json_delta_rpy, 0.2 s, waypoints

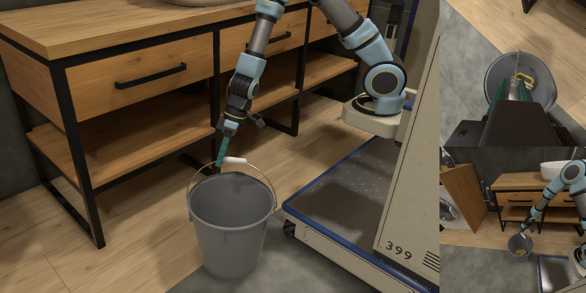R 576 -399 382, 39 -3 -92, -76 -57 -31, 26. Camera 1230 298 1018, -58 -62 -52, -72 69 -1

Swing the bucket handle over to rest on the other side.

{"arm": {"position": {"x": 12.5, "y": 8.5, "z": -0.3}, "rotation": {"roll": -6.3, "pitch": 8.1, "yaw": -0.5}}}
